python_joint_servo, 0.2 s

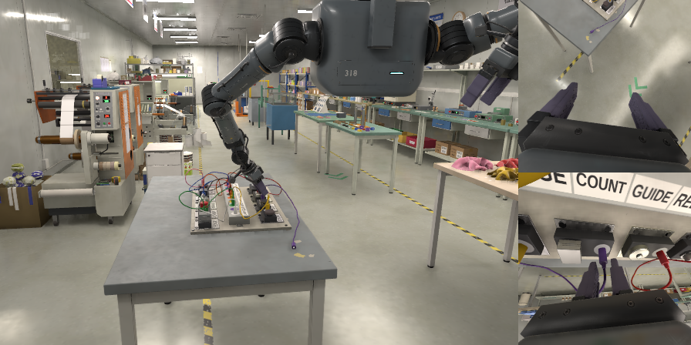R joints -43 47 -101 65 35 10 -34, -426 -293 902, -23 48 -85, -90 -43 0, 24. L joints 129 52 -116 127 -69 50 -156, 307 182 1352, -41 -29 -87, -57 82 0, 94. Torso joints 659. Base. Camera 1237 -397 1408, -97 5 -24, 5 100 1
right.servo_j([-0.748, 0.821, -1.763, 1.142, 0.619, 0.170, -0.591])
right.gripper.move(0.024)
left.servo_j([2.247, 0.915, -2.024, 2.220, -1.197, 0.870, -2.730])
left.gripper.move(0.094)
torso.move(0.659)
base.move(0.000, 0.000, 0.000)

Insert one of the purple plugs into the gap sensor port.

right.servo_j([-0.756, 0.830, -1.766, 1.167, 0.628, 0.158, -0.603])
